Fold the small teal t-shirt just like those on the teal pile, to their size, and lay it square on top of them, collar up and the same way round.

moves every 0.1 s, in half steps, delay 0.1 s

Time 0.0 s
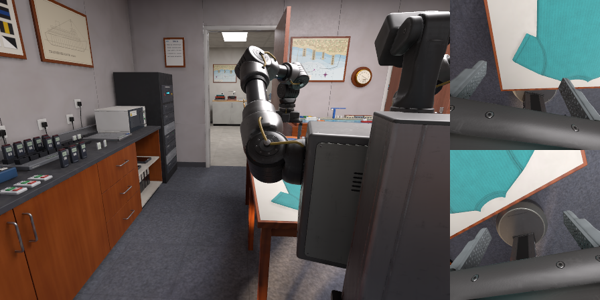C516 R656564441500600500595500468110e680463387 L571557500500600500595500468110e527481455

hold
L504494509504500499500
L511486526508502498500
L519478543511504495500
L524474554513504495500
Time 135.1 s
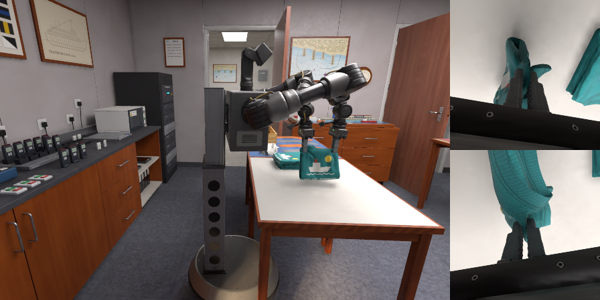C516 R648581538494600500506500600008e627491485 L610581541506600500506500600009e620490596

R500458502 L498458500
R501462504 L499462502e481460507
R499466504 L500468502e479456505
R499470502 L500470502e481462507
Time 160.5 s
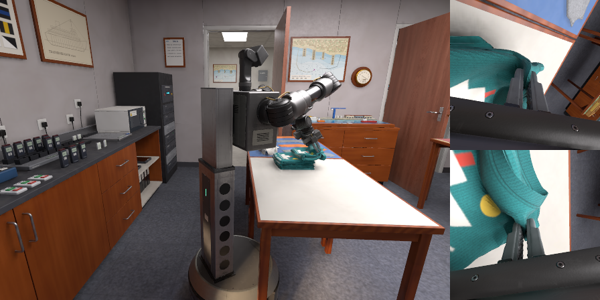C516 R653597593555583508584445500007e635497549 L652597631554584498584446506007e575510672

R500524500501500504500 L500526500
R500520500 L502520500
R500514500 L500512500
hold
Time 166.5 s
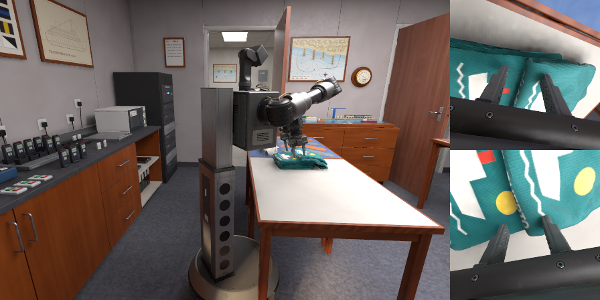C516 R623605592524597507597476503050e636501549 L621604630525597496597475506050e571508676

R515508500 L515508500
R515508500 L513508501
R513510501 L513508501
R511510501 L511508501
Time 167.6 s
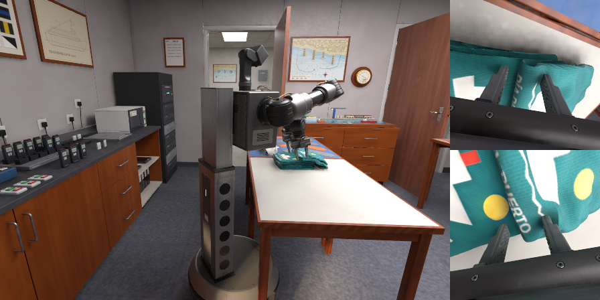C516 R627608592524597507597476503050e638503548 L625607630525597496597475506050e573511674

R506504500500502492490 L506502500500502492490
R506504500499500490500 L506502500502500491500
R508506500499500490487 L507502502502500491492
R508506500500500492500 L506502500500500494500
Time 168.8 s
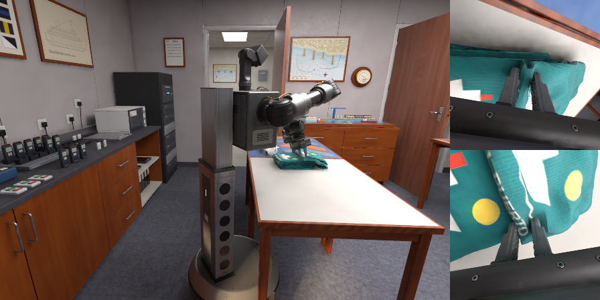C516 R630608592532594507595467501016e636504551 L628608630533594496594467506015e572513676

R508504500500500500492 L508500500500500500492
R508502500500500500492 L508500500500500500492
R511504501500500500495 L508502500
R511506501500500500495
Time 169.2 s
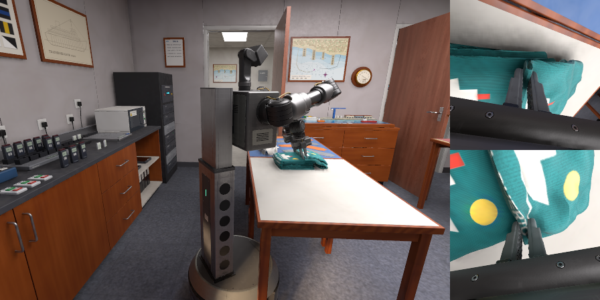C516 R631607592533594507594467502008e636503550 L629607630533594497594467505009e573513675

hold
hold
hold
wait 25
R504496499500500502500 L502494500500500502500
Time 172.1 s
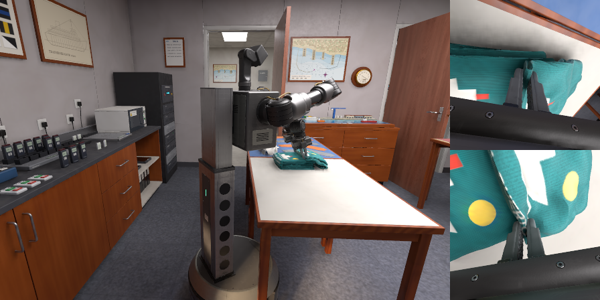C516 R631607592533594507594467502008e637503550 L630607630533594497594467505009e573513675

R501486498 L500486500
R496482499 L494482500
R487480499 L487480499
R481480499 L482480501500498500500
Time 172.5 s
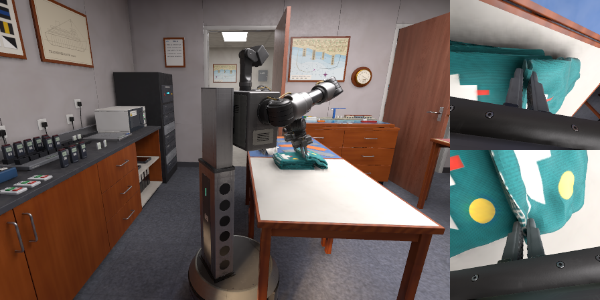C516 R631604592532595507595468502007e637501549 L629604630532595497595468505008e572511675

R477482500e487480507 L477482500
R477488500 L479488499
R479492499 L479492499
R477494500 L477494500
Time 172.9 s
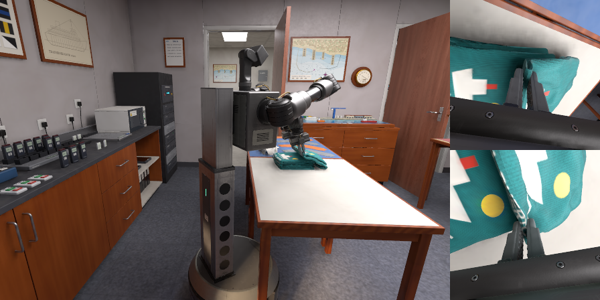C516 R627601592532594507595468502007e634498550 L625601630532595497594468506008e570508676

R475494498 L475494498e491484504
R475494498 L475494498e493490504
R475496498 L475496498e490494509
R475498498 L475498498e490496509
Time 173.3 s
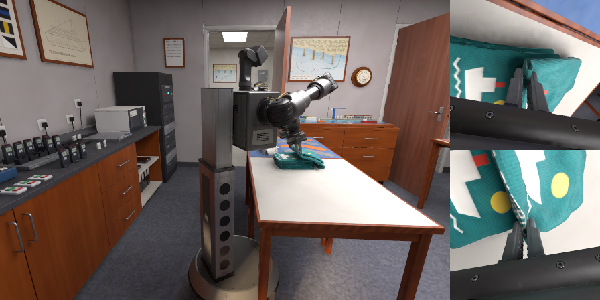C516 R622600592532594507595468502007e632497552 L619600630533595497594468506008e568506678

R475500498 L475500498
R475500498 L475500498
R475500498 L475500498
R475500498 L475500498
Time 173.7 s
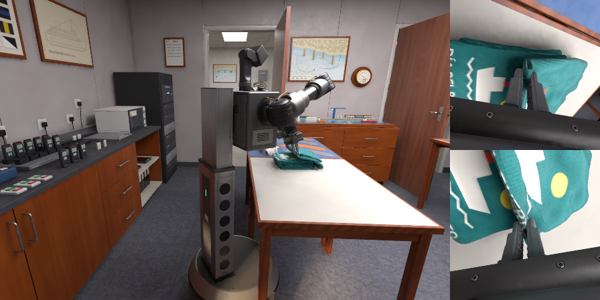C516 R616600591532594507595468502007e630496555 L614600629532595497594468506008e566505679

R475502500 L475502500
R475504500 L475504500
R475504498 L475504498
R475504498 L475504498
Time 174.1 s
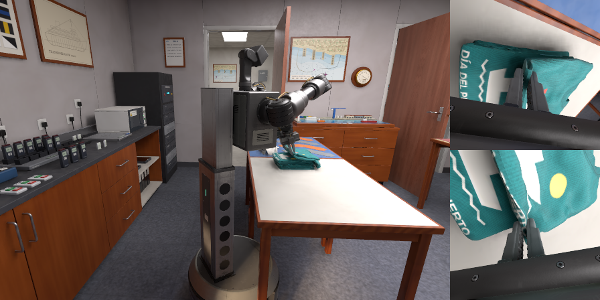C516 R611600591532594507595468502007e627497558 L609600629532595497594468506008e565506681

R477506498 L477506498
R485504498 L485504500
hold
R500500500 L500500500
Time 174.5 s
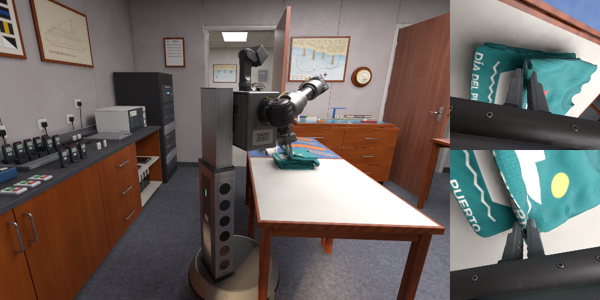C516 R607601591532594507595468502007e624498561 L605601629532595497594468506008e564506682

hold
hold
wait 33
R492500500 L493502498500502500500
R485500500500498500500 L487502497
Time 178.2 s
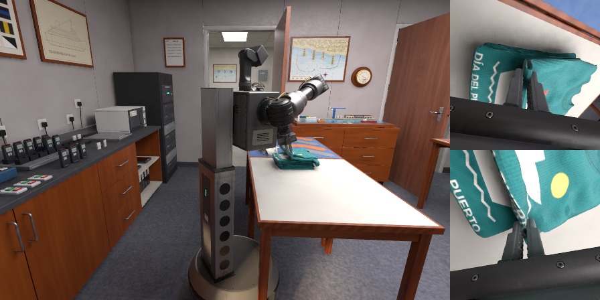C516 R607601591532594507595468502007e624498561 L605601629532595497595468506008e564506682

R481502499 L483504498
R481506499 L481508499
R481510499 L481510499
R484510500e485502514 L481508499
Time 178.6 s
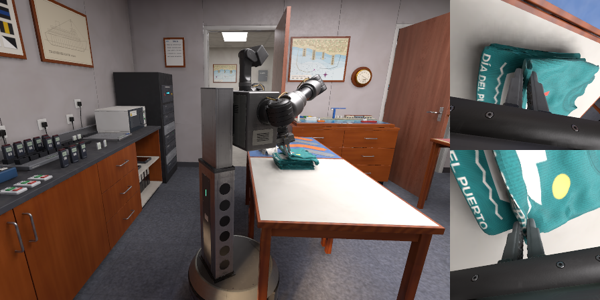C516 R604602591532594507595468503007e622498563 L602602629532595497595468505008e563507682

R482508501 L481508499
R481506499 L481506499
R481506499 L481506499
R485504500 L485504500
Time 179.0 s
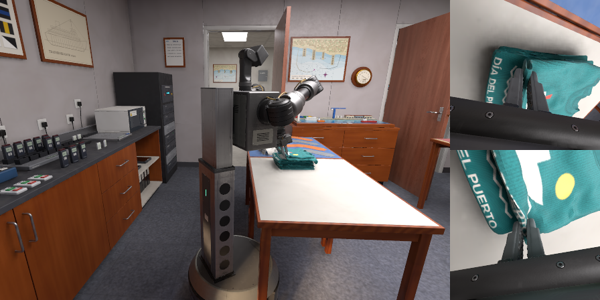C516 R600604591532594507595468503007e619499566 L598604629532595497595468505008e563509683

R492502500 L491502498
hold
hold
L500500500
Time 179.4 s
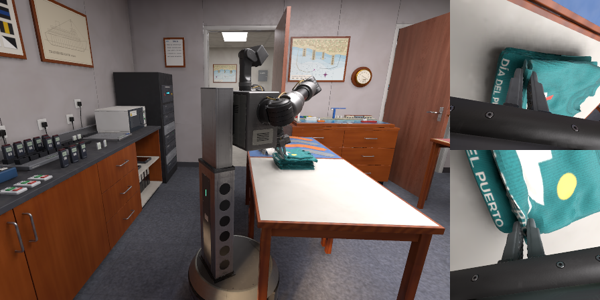C516 R598605591532594507595468503007e618500567 L596604628532595497595468505008e562509683

hold
R498504499 L498506500
R498508499500502500500 L498510500
R498508499 L498510500
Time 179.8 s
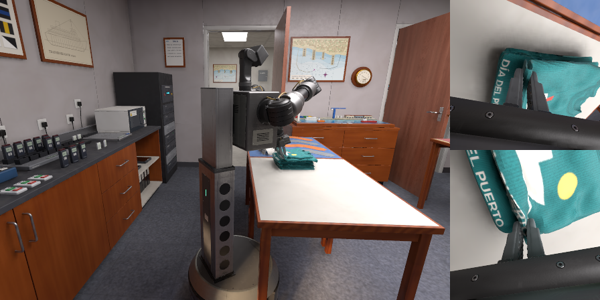C516 R597605591532595507595468503007e618500568 L595605628532595497595468505008e562510684

R498506500499500502509 L498506500499500502508e501498498
R496506499500500506500 L496504501499500504500
R493504498500500508519 L494504500500500508518
R489502499501500510500 L491504498499500511500
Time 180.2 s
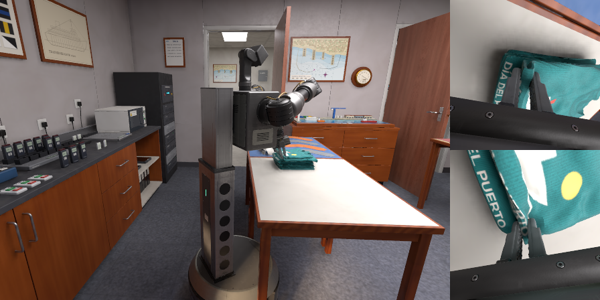C516 R597606590529595507596471502017e619502567 L595607629530595496595470506022e562510684

R490500501501498512512 L490500501499500513510
R489500499499498513500 L488498501501500512500
R489500499499500511510 L489498499501500510510
R487500499499500511500 L489498499498500509500
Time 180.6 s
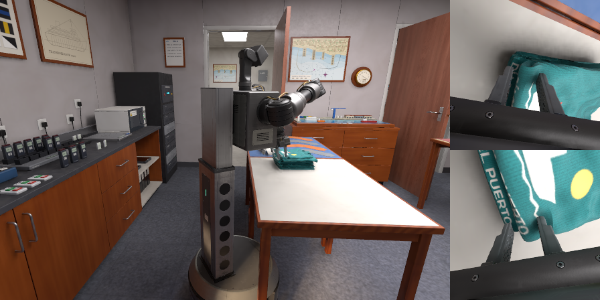C516 R594607590521598507598479503043e623503564 L592607629522598496598479506043e563509683

R487498499500500508506 L489498499498502509506
R490496501500500506500 L489498499500502508500
R492496500500500506500 L492496500
L496496499500500502500
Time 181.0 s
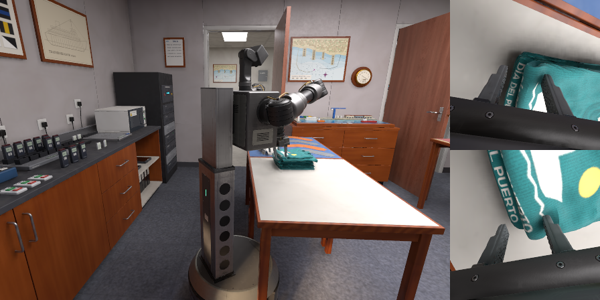C516 R592606590516599506599484503052e625503563 L590606628516599495599484505053e564508682

hold
hold
hold
R500490500 L500490500500500502500
R502480500 L502480500
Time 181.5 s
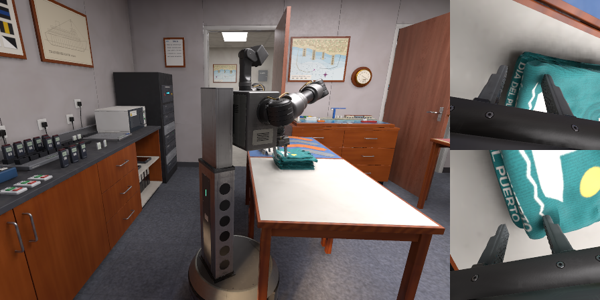C516 R592606590514599506599485503052e626503562 L590606628515599496599485505053e564507682

R504466499 L502466500
R506452499500498502500 L504452499500500502500
R512440499 L512440499
R523434500500500502500e512444460 L525434500500500502500
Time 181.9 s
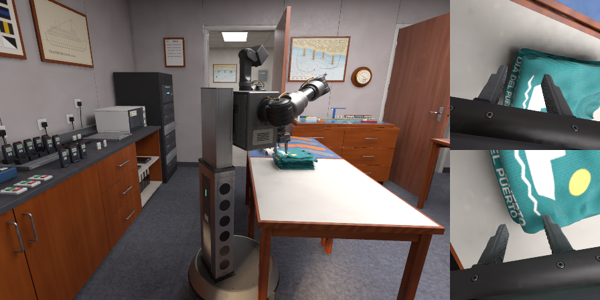C516 R593599590514599507599486504052e627498559 L591599629514599496599486505053e562501682

R540430502e514442451 L542430502
R554428503e517444444 L556426502500500500500
R567432504499500496500 L567432504499500496500
R575440503500500492500 L575440503500498494500e504462476
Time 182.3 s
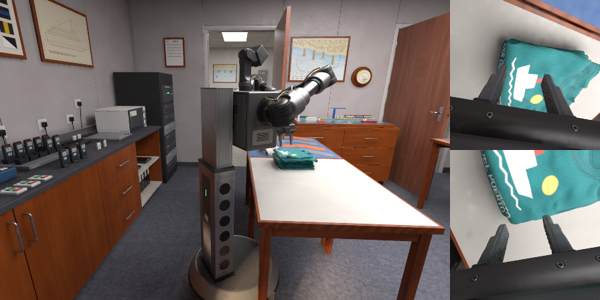C516 R600584591513599507599487504052e630486549 L599584629514599496599487505053e560490679

R577450503500500492500 L577450503500498492500e510470475
R577460501500500492500 L575460503500500492500
R566472502500502492500 L565472504500500492500
R549484504500502494500 L550482502500500494500
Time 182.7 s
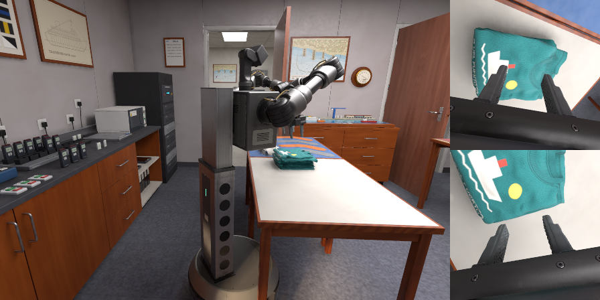C516 R617573591518598507598481504052e632478539 L615573630519598496598482506053e561484674

R527492501 L527492501501500496500
R508496500
hold
hold
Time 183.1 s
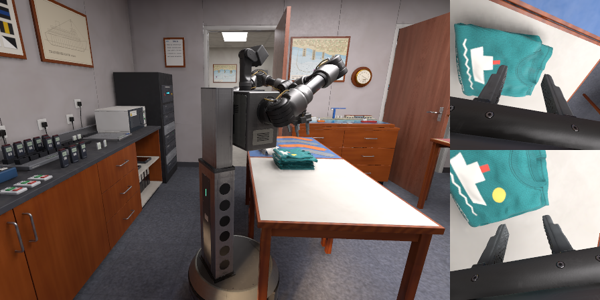C516 R624571592521598507598479503052e633477537 L622571630521598496598479505053e563484672

hold
hold
R502508501500500502500 L502508501500500502500
R503520503501498504500 L505518503501500504500
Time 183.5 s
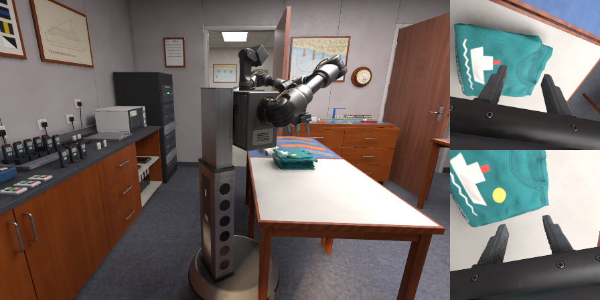C516 R624571592521598507598479503052e633477537 L622571630521598496598479506053e563484672

R507540504500498508500 L507536504500500508500
R509558504499500513500 L509556504499502511500
R512574505500500515500 L511574503500502515500
R512580505500498516500e531564500 L512582505500500516500
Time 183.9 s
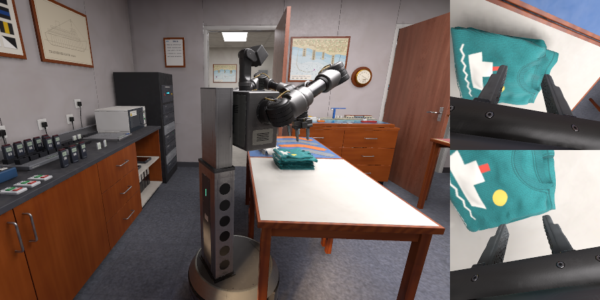C516 R625580593514599507599486504052e637484537 L623580631515599496599485505053e568489671

R511582503501498518500e527564499 L511580503498500517500
R511574501500500516500 L511574503500500516500
R509562502499500511500 L511562501501500512500
R510548499500500506500 L508548500500500506500
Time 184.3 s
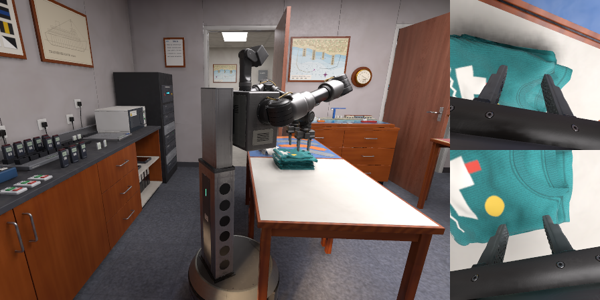C516 R628597593502600506600498504052e643498537 L626597632502600496600498505053e577500666

R506534500 L504536501
R504524501 L504524501
R502516500 L504514499
R502510500 L504508499
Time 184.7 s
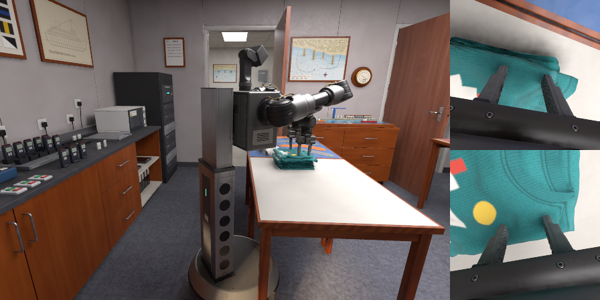C516 R629604594500600506600500505052e645505538 L627604632500600495600500505053e580506664

L502504500
L500502500
R500500500
hold
hold
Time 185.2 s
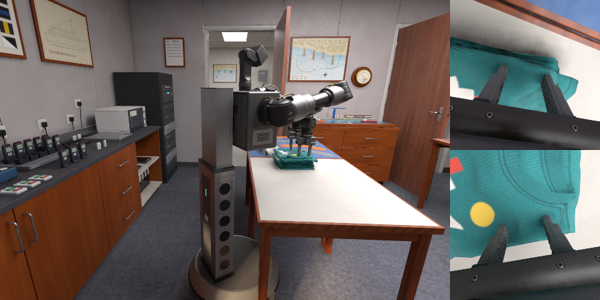C516 R629605594500600506600500505052e645506538 L627605632501600495600500505053e580507664

L500502500
R500502500500500502500 L500504500
R504502499 L504504501500502500500
R506500500 L508502500
R508500500 L510500499
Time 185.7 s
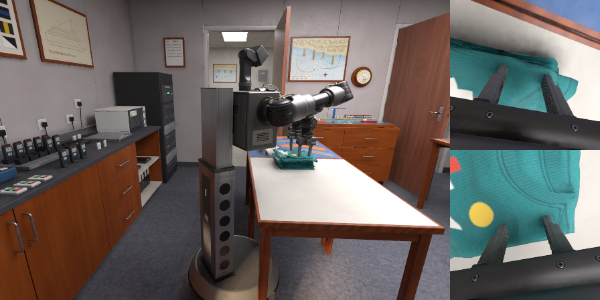C516 R630605593499600506600500504052e645507537 L628606632500600495600500504053e581507664

R508500500 L513500501
R508500500 L513500501
R509500502 L513500501
R511500501 L513500501
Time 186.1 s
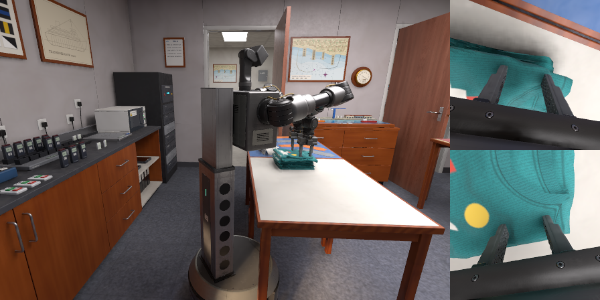C516 R632605594499600506600500505052e646507537 L631606632500600495600500504053e582508662

R508500500 L513500501
R504500499
L502500500
hold
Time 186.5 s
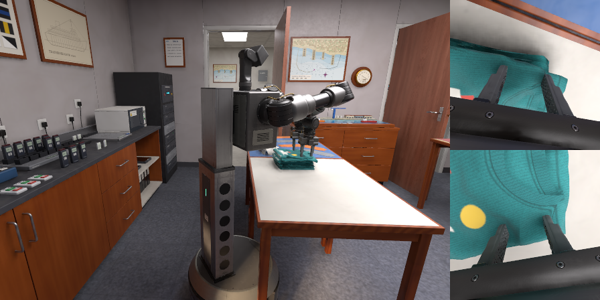C516 R633606594499600506600500505052e646507537 L633606632500600495600500504053e583508660

hold
R500498500501500487500 L500498500501498489500
R500496500500502477500 L500498500501498479500
R498496500501502473500 L498498500499498473500
R498496500501502473500 L498498500499498473500
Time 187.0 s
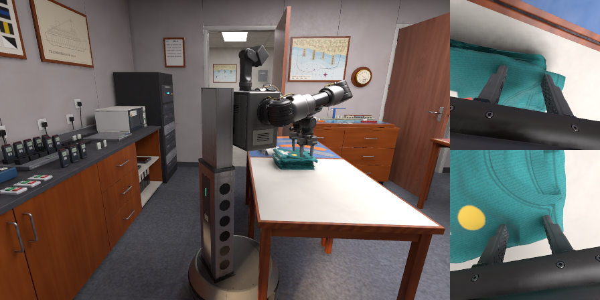C516 R633605594510599507599490504052e644505539 L633606632510599496599490505053e581508664

R500500500500500484500 L500500498500498484500
R502502500 L501502498
L502504500
hold
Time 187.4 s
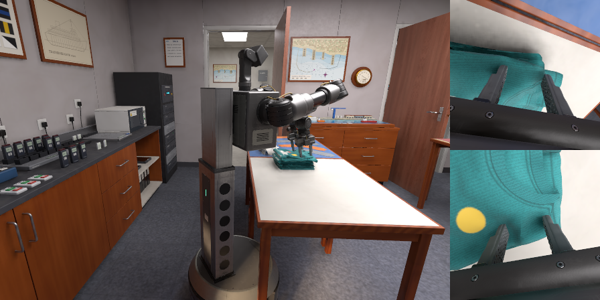C516 R633605594520598507598480504052e642504543 L633606632520598496598480506053e577508669

hold
hold
R500502500
hold
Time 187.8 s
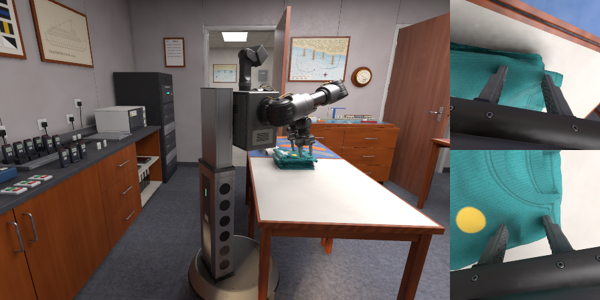C516 R633605594520598507598480504052e642504543 L633606632520598496598480506053e577509669

R500502500
hold
R500502500
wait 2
R502502500 L502502500
R502504500500502500500 L504504499502502500500
R504504501 L506504499
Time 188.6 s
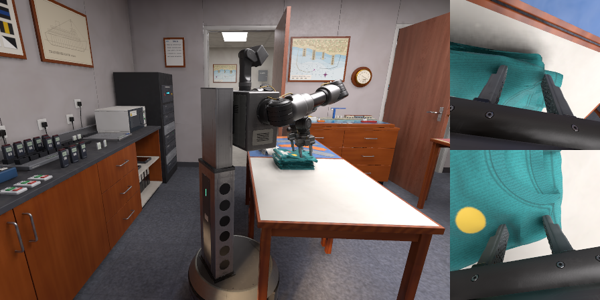C516 R633605594520598507598480504052e642504543 L633606632520598496598480506053e577509669

R506502500 L508502500
R508502500500500500497 L508502500500500498500e503496495
R508502500500500498509 L510504499
R508502500 L510502499
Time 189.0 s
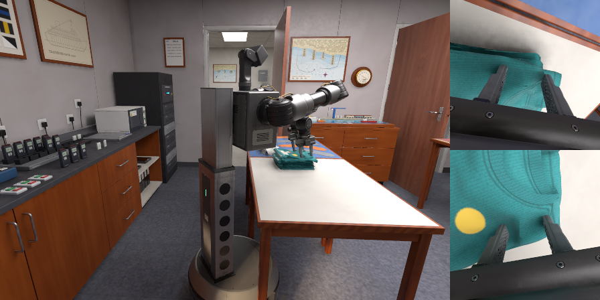C516 R634606594519598507598481503050e642505542 L634606632520598496598480505053e578508668

R508500500e498494500 L510502499
R506502500500500500500e498494500
R504502501
hold
